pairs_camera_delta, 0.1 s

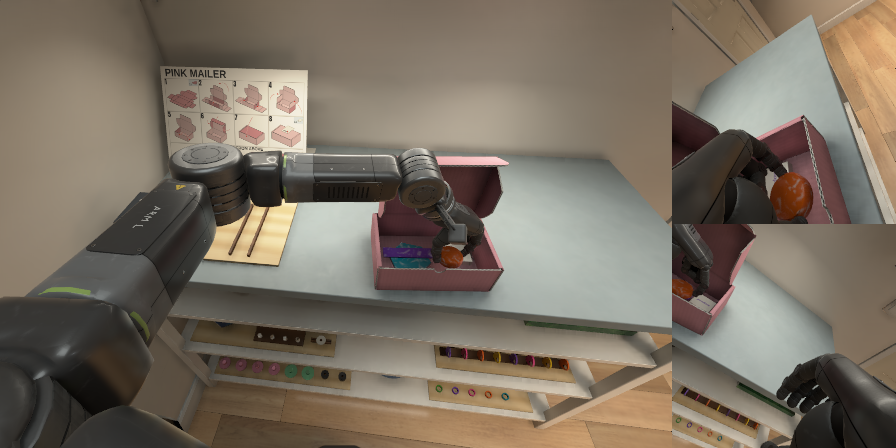R 446 157 343, 3 64 77, 22 -75 62, 44, tips 15 17 124, 21 77 126, 4 76 126, -12 77 122, -27 79 109. L 231 61 607, 0 71 71, -97 17 -16, 28, tips 16 -18 124, 15 -76 125, 7 -45 63, -10 -43 56, -22 -41 51. Base. Head 23 44. Camera 1410, -1 -70 -71

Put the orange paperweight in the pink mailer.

R: position x=-1 y=-1 z=+0 rotation rx=+0.1 ry=+0.1 rz=-0.1 grip=+1 thumb thumb_x=+0 thumb_y=+0 thumb_z=+0 middle middle_x=+0 middle_y=+0 middle_z=+0 ring ring_x=+0 ring_y=+0 ring_z=+0 little little_x=+0 little_y=+0 little_z=+0 | L: position x=-1 y=+30 z=+31 rotation rx=+0.2 ry=+0.2 rz=-0.4 grip=-15 thumb thumb_x=+2 thumb_y=-21 thumb_z=-4 index index_x=+3 index_y=+20 index_z=-4 middle middle_x=+0 middle_y=+1 middle_z=+0 ring ring_x=+0 ring_y=+0 ring_z=+0 little little_x=+1 little_y=+1 little_z=+1 | base forward=+0 left=+0 turn_left=+0.0
